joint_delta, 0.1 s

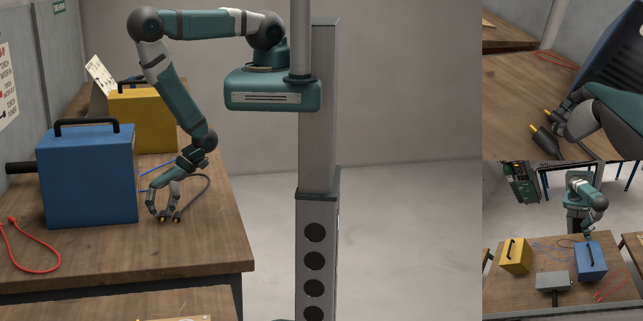R joints -37 78 132 -74 21, 316 228 874, -1 27 -96, 94 34 9, 16, tips 15 33 123, 22 64 125, 4 64 125. Torso joints 867. Base. Camera -217 1565 1507, 21 -92 -32, -98 -21 -3

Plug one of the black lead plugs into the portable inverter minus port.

R521436542560507485t504531485i498478491m500487495 B500500500
